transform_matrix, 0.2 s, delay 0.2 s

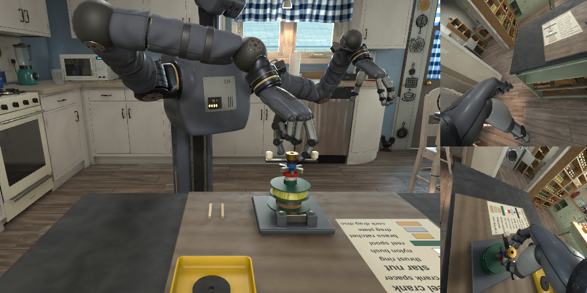R 550 -80 158, 0 -1 -100, 95 33 0, 32, tips 14 23 124, 24 70 125, 6 70 125, -10 41 64, -22 39 58. L 378 425 212, 0 0 -100, -100 0 0, 96, tips 15 12 123, 21 -106 124, 4 -106 125, -13 -107 122, -28 -104 102. Base. Camera 989 -514 344, -83 49 -28, 51 86 0
right matrix: -0.325 0.946 0.001 0.550 0.946 0.325 -0.011 -0.080 -0.011 -0.003 -1.000 0.158; gripper: 0.032; thumb: 0.014 0.023 0.124; index: 0.024 0.070 0.125; middle: 0.006 0.070 0.125; ring: -0.010 0.041 0.064; little: -0.022 0.039 0.058
left matrix: -0.001 -1.000 0.000 0.378 -1.000 0.001 -0.001 0.425 0.001 0.000 -1.000 0.212; gripper: 0.096; thumb: 0.015 0.012 0.123; index: 0.021 -0.106 0.124; middle: 0.004 -0.106 0.125; ring: -0.013 -0.107 0.122; little: -0.028 -0.104 0.102
base: 0.000 0.000 0.000

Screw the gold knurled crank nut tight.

right matrix: -0.837 0.547 0.004 0.552 0.547 0.837 -0.004 -0.080 -0.005 -0.001 -1.000 0.158; ring: -0.010 0.041 0.066; little: -0.021 0.039 0.058
left matrix: 0.000 -1.000 -0.001 0.378 -1.000 0.000 0.000 0.425 0.000 0.001 -1.000 0.211
